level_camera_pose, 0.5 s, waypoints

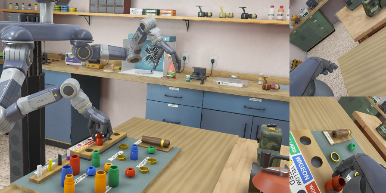R -158 449 1205, 1 100 2, 99 -1 11, 22, tips 15 27 124, 24 65 125, 6 64 125, -10 43 56, -22 41 51. L 116 194 1551, -1 100 0, -95 -1 32, 96, tips 15 12 123, 21 -106 124, 4 -106 125, -13 -107 122, -28 -104 102. Base. Camera 511, 1 22 98, 100 -6 0
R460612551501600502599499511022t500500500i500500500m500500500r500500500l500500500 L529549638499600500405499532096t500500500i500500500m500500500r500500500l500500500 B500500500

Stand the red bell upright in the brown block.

R460615551501600501599499511008t502531488i498484494m500485494r500499500l501499501
